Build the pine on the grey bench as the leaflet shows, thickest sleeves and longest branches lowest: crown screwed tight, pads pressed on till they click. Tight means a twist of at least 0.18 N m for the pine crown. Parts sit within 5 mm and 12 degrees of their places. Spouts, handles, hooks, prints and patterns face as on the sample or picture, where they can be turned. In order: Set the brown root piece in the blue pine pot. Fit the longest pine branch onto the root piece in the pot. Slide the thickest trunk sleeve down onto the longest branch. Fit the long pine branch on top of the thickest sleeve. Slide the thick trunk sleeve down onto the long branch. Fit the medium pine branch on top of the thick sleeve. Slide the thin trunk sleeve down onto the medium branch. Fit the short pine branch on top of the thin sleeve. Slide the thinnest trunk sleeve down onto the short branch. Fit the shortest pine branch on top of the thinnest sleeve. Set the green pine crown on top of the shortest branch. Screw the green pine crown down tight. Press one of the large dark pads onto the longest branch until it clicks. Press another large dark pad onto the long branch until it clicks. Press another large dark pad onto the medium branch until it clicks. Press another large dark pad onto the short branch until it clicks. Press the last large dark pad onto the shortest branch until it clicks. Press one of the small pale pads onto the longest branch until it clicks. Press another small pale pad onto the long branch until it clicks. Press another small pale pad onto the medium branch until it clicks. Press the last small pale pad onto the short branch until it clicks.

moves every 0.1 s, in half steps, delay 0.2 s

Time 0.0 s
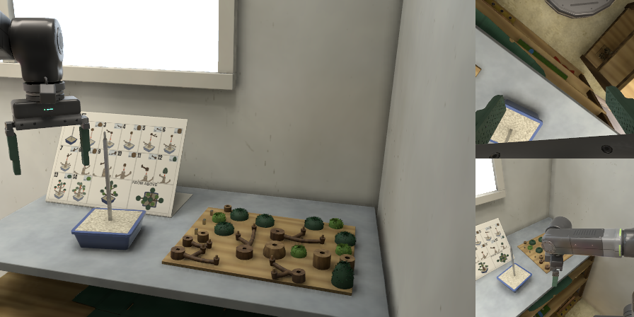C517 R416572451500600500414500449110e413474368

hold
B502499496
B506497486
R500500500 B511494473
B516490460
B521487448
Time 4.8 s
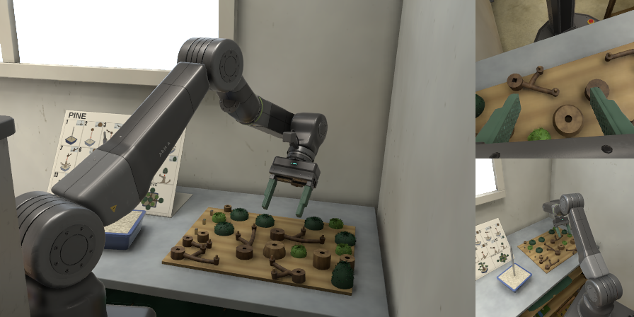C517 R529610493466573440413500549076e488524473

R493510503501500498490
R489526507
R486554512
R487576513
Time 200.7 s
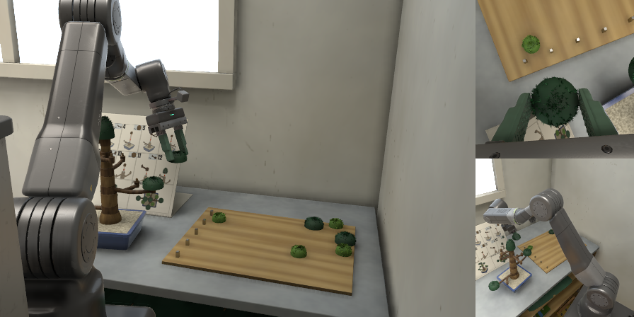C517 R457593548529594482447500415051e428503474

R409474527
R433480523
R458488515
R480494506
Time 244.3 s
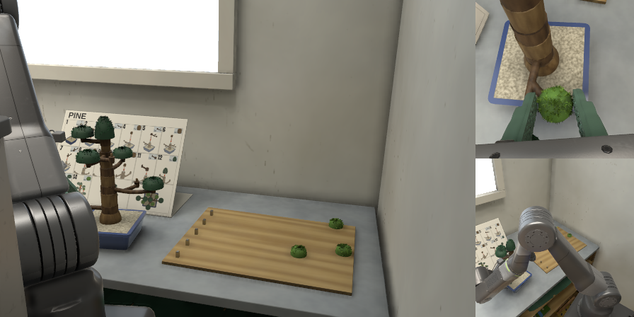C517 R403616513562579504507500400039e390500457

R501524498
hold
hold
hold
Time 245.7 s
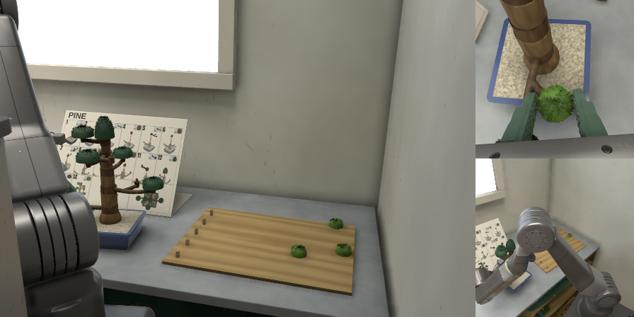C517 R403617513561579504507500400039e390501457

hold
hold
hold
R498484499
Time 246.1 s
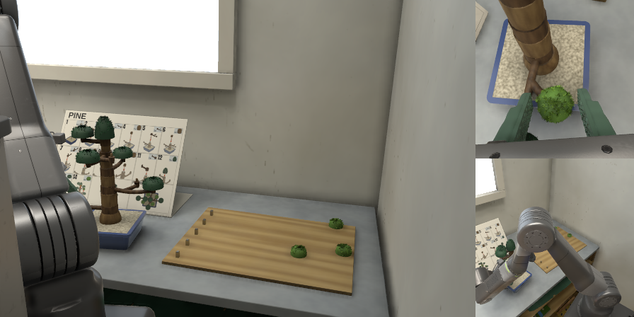C517 R403617513561579504506500400049e390501457

R495464497500500500505
R490436494
R486414489
R489400479
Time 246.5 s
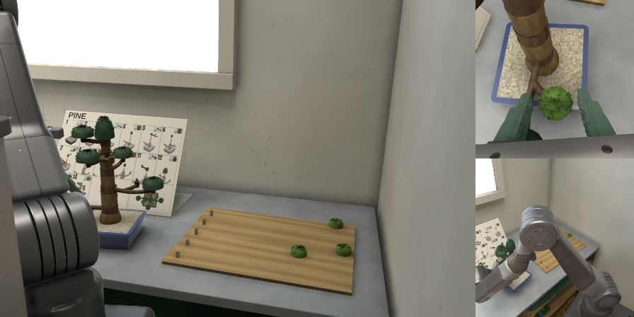C517 R401610513562579504506500400049e392497453

R495398469500504500500
R502400457501512503500
R511406446500518504500
R532414440500524504500
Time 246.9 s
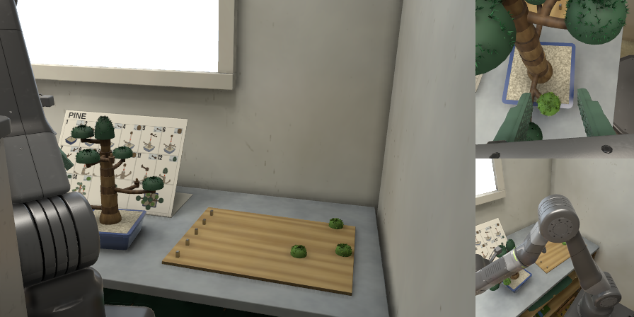C517 R399589507561579502502500400054e399488441

R552424440500530504500
R572438450500532504500
R588450459501534505500
R597466467501534505500
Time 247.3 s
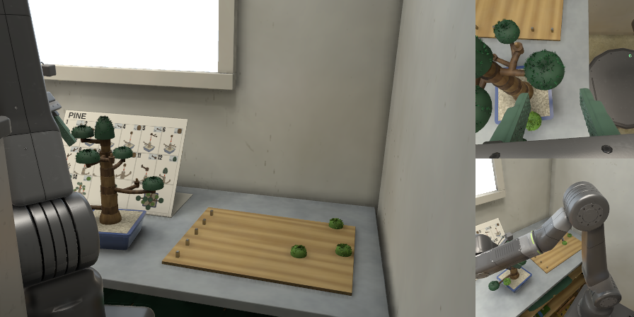C517 R409572495557582490483500402054e411480429

R602478475501532505500
R603498485501532505500
R605514493501532505500
R604526497502532504500
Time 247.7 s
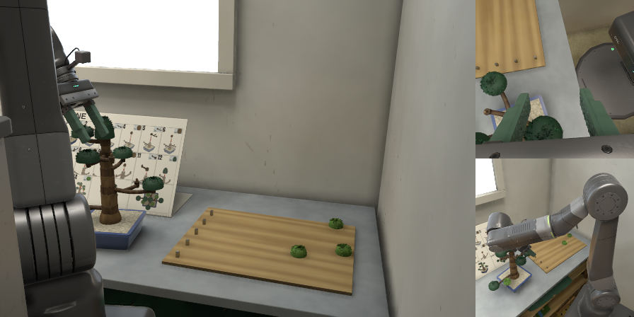C517 R430567489549585478459500409054e422476423

R600534500502530504500
R599538501504530505500
R598542503504532505500
R597544505505532503500
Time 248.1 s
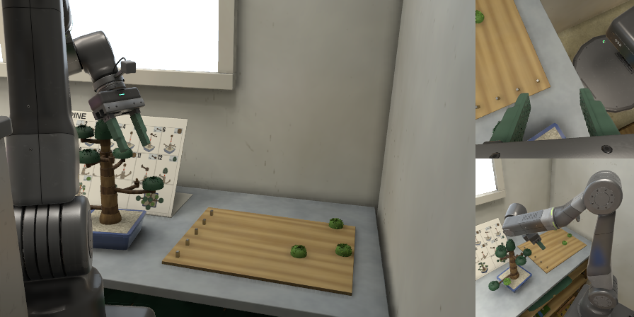C517 R452574489539587469439499421054e428477428

R596546507505530503500
R596548507505530503500
R596550507505532503500
R594550507506532501500
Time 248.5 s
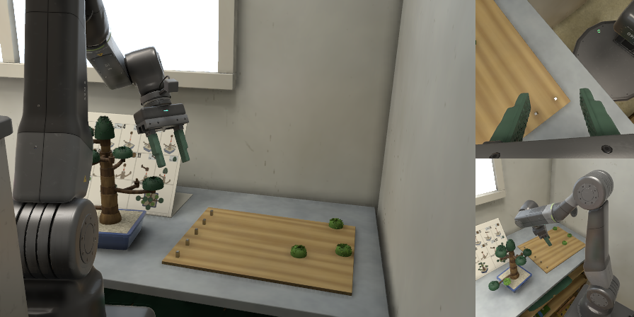C517 R473584490528589464422499438054e436480438

R594550507506530501500
R594550507506530501500
R594552507506532501500
R591552508506532501500
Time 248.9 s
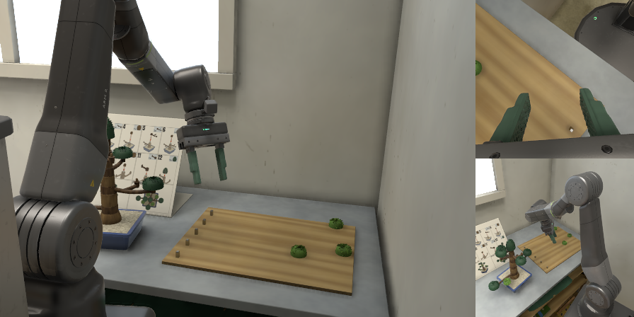C517 R493595492517591462409499458054e448486449

R591552508506530501500
R591552508507530500500
R591552508507532500500
R589552507507530500500
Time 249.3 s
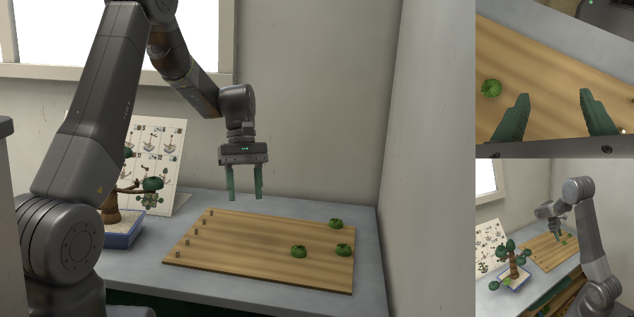C517 R513607494507593463402499480054e463496458

R589552507505528499500
R586550508505520499500
R579546508503514499500
R558534505
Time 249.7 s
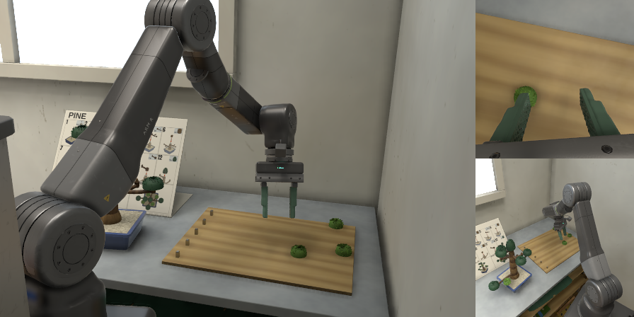C517 R533618496499594467400500501054e479508464

R536522503501502498500
R516508500
hold
hold
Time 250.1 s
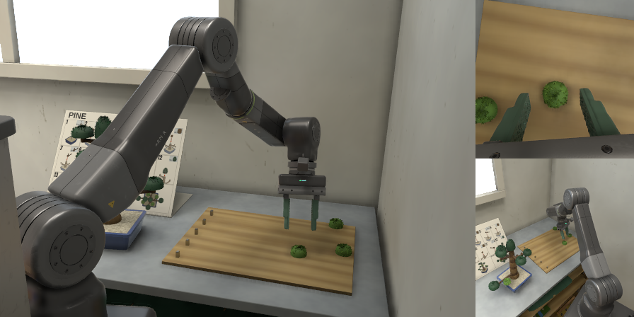C517 R542624496498594467400500504054e486515467

hold
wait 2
R494498499
hold
hold
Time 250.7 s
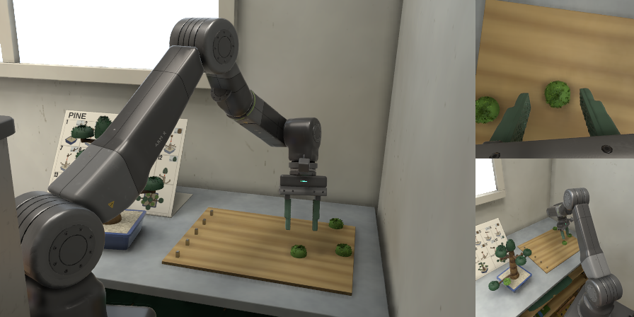C517 R542624496499594467400500504054e485515467

hold
R498512499
R497528498
R498548496
R499560497
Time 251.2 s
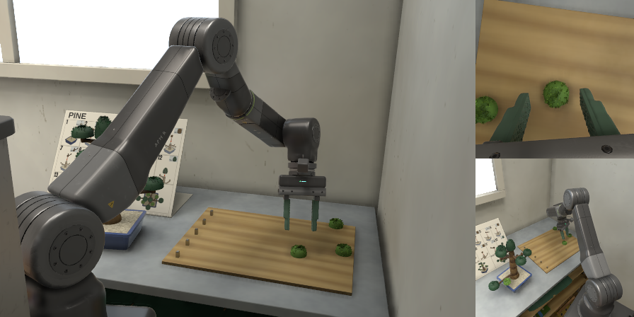C517 R542626497499594467400500504054e486516468

R498554499
R498536499
R497516498
hold
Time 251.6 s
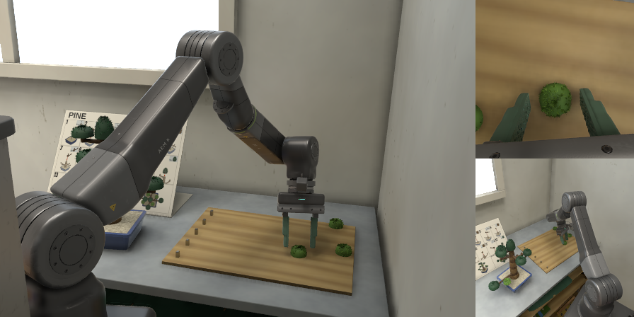C517 R542637496499594467400500504054e488522471

R498498499
R498498499500500500477
hold
hold
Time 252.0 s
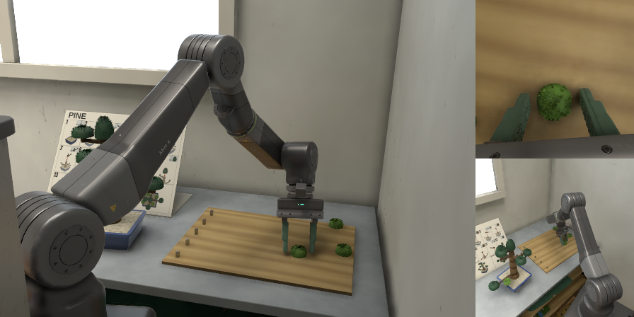C517 R542639496499594467400500504054e489522471

hold
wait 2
R499484497
R498466499500500500490
R496444500502502501500
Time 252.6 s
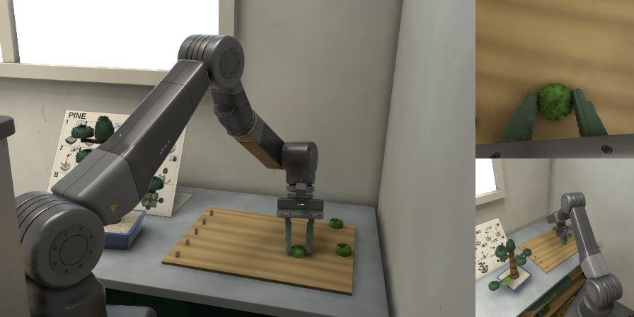C517 R542638496499594467400500504039e488522471

R490426501500504500500
R473414507500514500500
R449410516500526500500
R427420524500534500500
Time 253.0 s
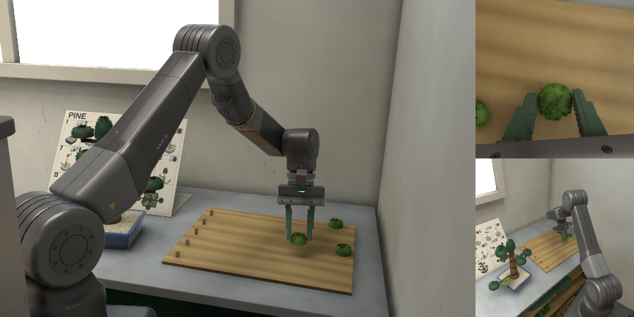C517 R541626497498594467400500506039e484514467

R412434529500538500500
R403450533499538502500
R399458532499538502500
R398466534500540500500
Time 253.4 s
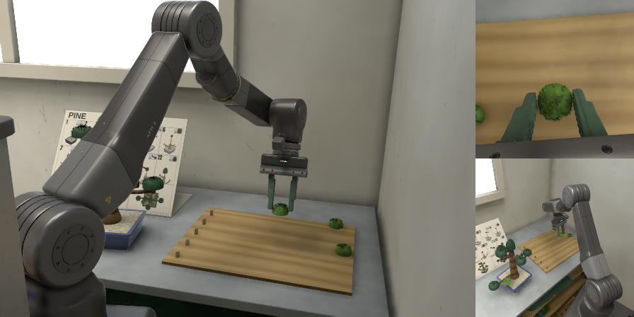C517 R525610503490595469405500532039e474505464

R395468535500540500500
R394468537500540500500
R395468535501540503500
R395470535501540503500
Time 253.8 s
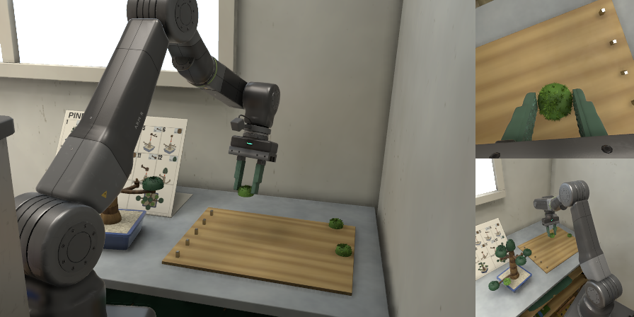C517 R503603511482594473418501558039e463499463

R397470536500540500500
R396472538500538500500
R394476537502538501500
R393484534502540501500
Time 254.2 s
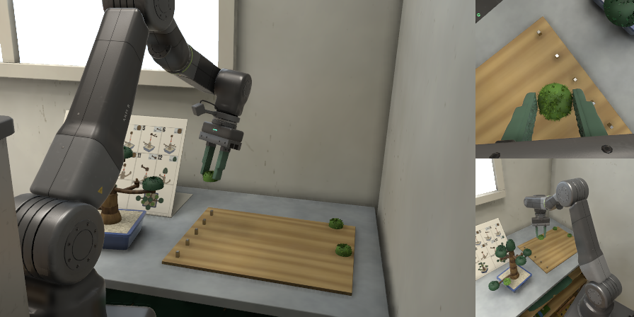C517 R481596519475594479439501579039e453495461

R394492529502540501500
R395504523499534502500
R403514518499526502500
R427518512502516501500
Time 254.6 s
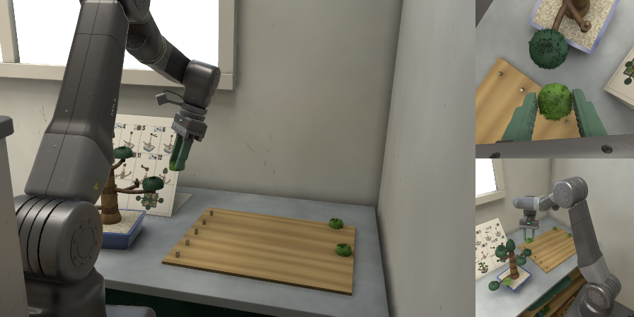C517 R458594526470594488464500593039e444491459

R455514505
R478508501
R494502499500500500500
hold
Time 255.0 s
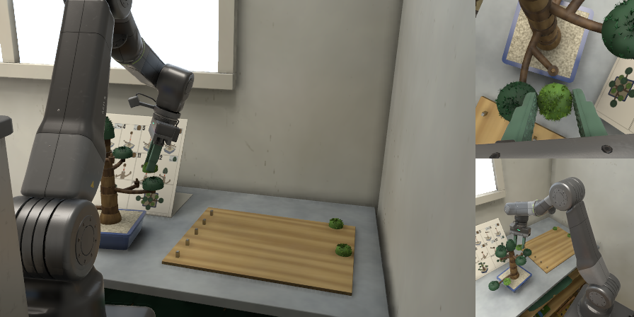C517 R444597529468594491473500596039e440491459

hold
hold
hold
R501500498
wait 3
R490500494
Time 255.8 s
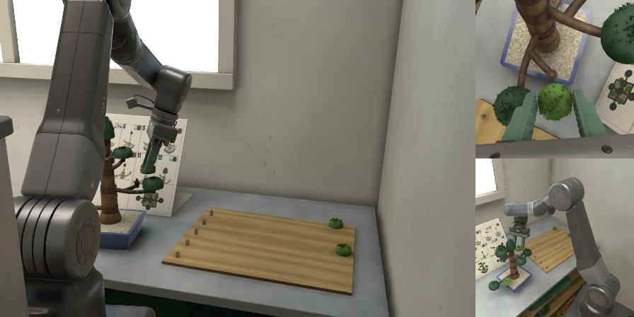C517 R444598529468594491473500596039e440491459

R480500490
R469504486
R467510485
R477514488
R490516494
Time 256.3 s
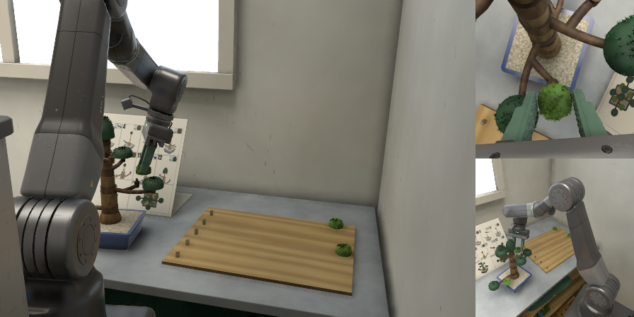C517 R439599527468594491473500596039e437490458

R498516499
R501514498
hold
hold
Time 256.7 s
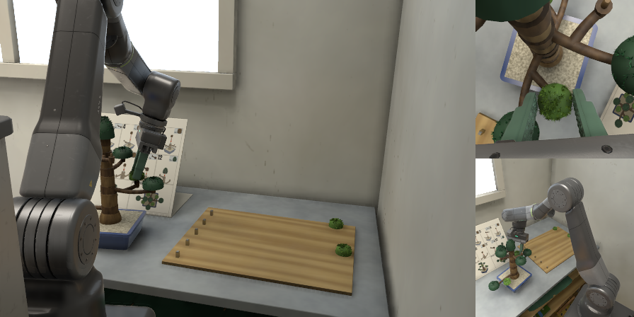C517 R437602526468594491473500596039e437491459

hold
R499508497
R499518497
R501518498
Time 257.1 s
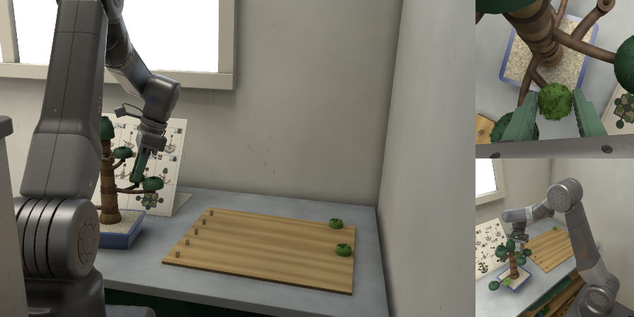C517 R437603526468594491473500596039e437491459

R501522498
R501524498
hold
hold
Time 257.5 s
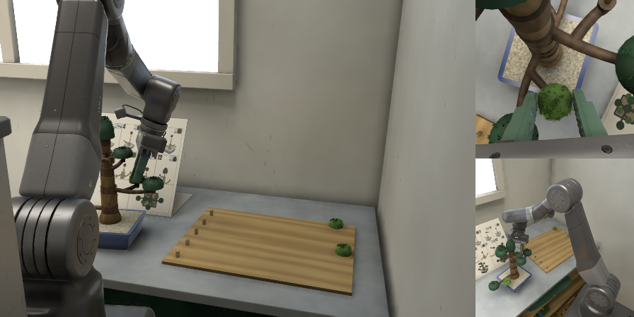C517 R437604526467594492473499596039e437492460

R499508497
R499496497
R501492498
hold
hold
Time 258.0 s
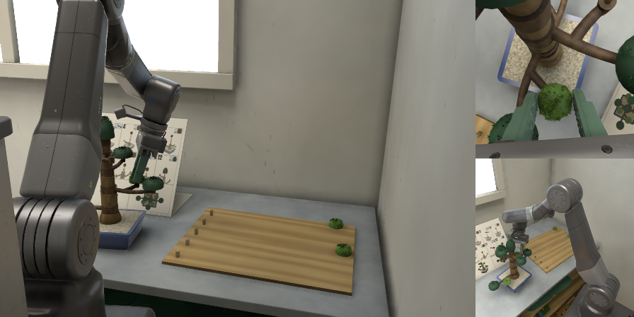C517 R437604526468594491473499596039e437492459

R501494498498500499510
R501496498
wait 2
R499500497
hold
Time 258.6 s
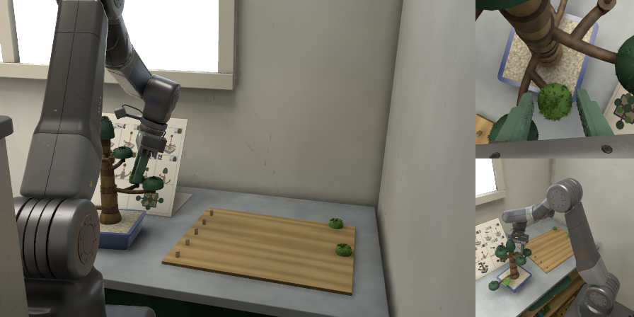C517 R437603526468594491473500596049e437491459

hold
hold
R507486500
R520472502
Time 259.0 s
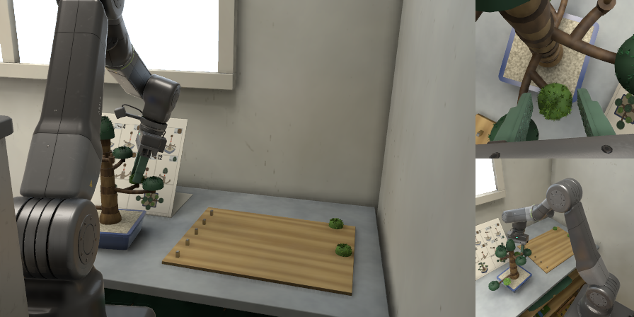C517 R437604526468594491473500596049e437492460

R539454505500498500500
R558444505500494500506
R579450501500484500500
R595464497500476500500
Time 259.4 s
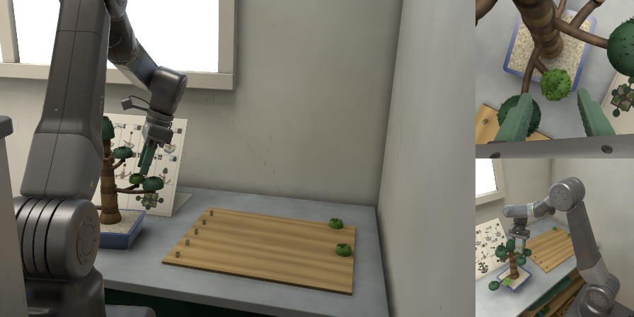C517 R445595527468594490471500596049e440490457

R606482491500470500500
R608496483500466500500
R606510475500464500500
R604518474500464500500
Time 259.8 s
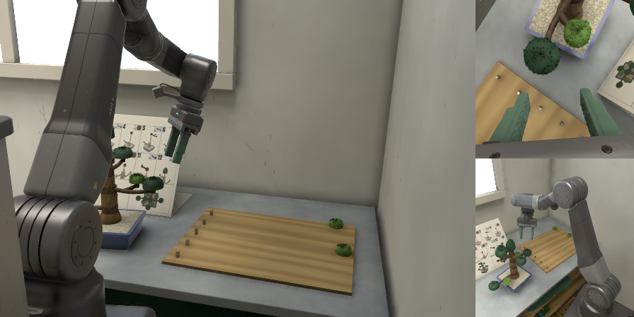C517 R467590526471594484451500587055e449493460

R603524473501464498500
R601528472501464498500
R602530470501464498500
R602532470500464500500
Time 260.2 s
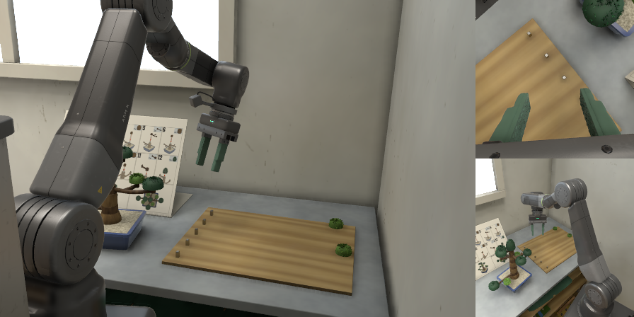C517 R489595520476594477430499571055e459498463

R601532472498464499500
R600534474499462497500
R598534473501462498500
R598534473501464498500
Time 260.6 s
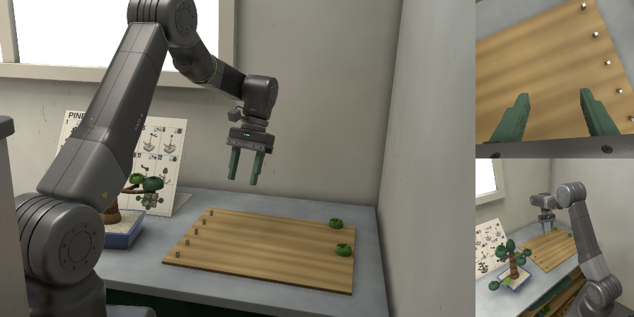C517 R512603514483594471413500550055e469505467

R600534474501464498500
R600534474501464498500
R600534474501464498500
R600534474501464498500
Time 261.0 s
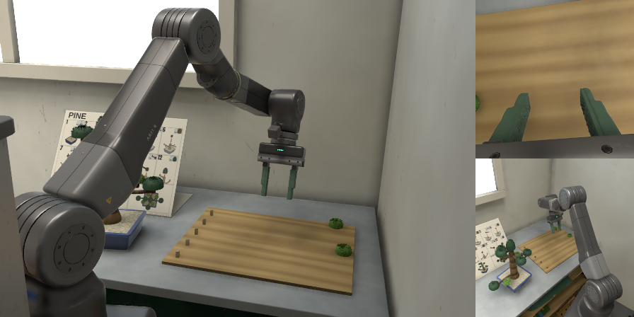C517 R533610509491594468403499525055e480513469

R600534474501464498500
R598534473500466500500
R594532475500472500500
R586530477501480498500
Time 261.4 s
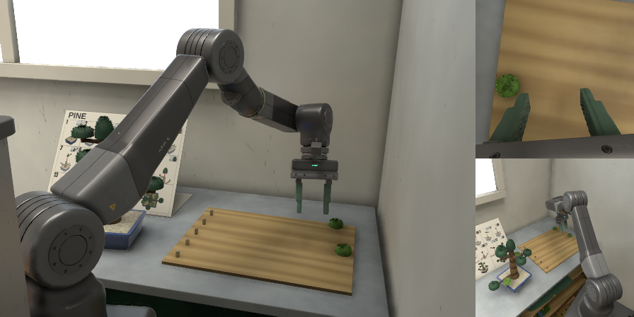C517 R555618503500595467400499498055e491522469

R564522483501488498500
R539512489
R516504493
R502500497
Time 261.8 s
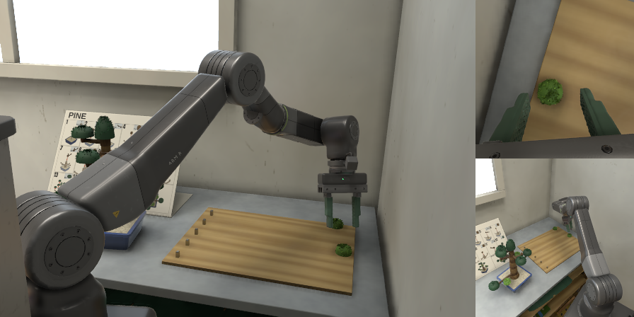C517 R570623499503595468401499488055e499531469

hold
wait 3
R496496500
hold
hold
